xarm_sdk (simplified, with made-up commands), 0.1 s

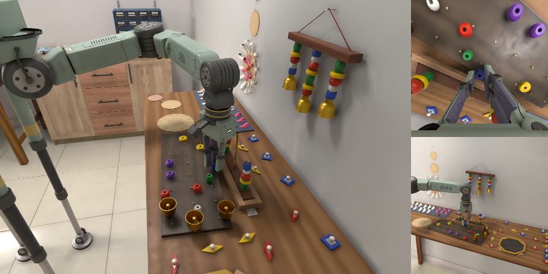R 704 -229 44, 0 0 -100, -47 88 0, 19. Base. Camera 564 -737 468, 18 82 -54, 98 -21 1
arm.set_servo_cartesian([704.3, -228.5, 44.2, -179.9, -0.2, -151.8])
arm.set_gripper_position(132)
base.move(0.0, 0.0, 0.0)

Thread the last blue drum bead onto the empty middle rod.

arm.set_servo_cartesian([701.5, -232.7, 88.2, -179.9, -0.2, -153.3])
arm.set_gripper_position(114)
base.move(-0.1, -0.2, 0.0)
